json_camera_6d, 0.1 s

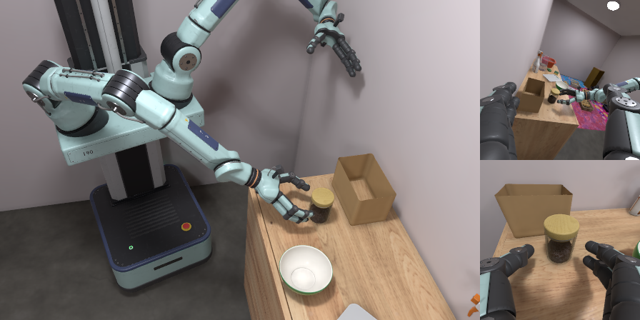R 205 129 1318, 87 39 30, -8 71 -70, 93, tips 0 -60 177, 15 56 178, -15 56 178. L 315 -340 1406, -3 79 -61, -89 -29 -34, 152, tips 0 92 177, 15 -91 178, -15 -91 178. Camera 1103, 2 -70 -71
{"right": {"position": [0.205, 0.129, 1.318], "rotation": [0.486, -0.586, -0.648, -0.081, 0.708, -0.701], "gripper": 0.093, "thumb": [0.000, -0.060, 0.177], "index": [0.015, 0.056, 0.178], "middle": [-0.015, 0.056, 0.178]}, "left": {"position": [0.315, -0.340, 1.406], "rotation": [0.446, -0.535, -0.717, -0.894, -0.293, -0.338], "gripper": 0.152, "thumb": [0.000, 0.092, 0.177], "index": [0.015, -0.091, 0.178], "middle": [-0.015, -0.091, 0.178]}}

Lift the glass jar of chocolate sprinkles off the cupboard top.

{"right": {"position": [0.228, 0.141, 1.328], "rotation": [0.483, -0.587, -0.650, -0.083, 0.708, -0.701], "gripper": 0.086, "thumb": [0.000, -0.057, 0.177], "index": [0.015, 0.051, 0.178], "middle": [-0.015, 0.051, 0.178]}, "left": {"position": [0.315, -0.340, 1.407], "rotation": [0.446, -0.535, -0.717, -0.895, -0.294, -0.337], "gripper": 0.152, "thumb": [0.000, 0.092, 0.177], "index": [0.015, -0.091, 0.178], "middle": [-0.015, -0.091, 0.178]}}
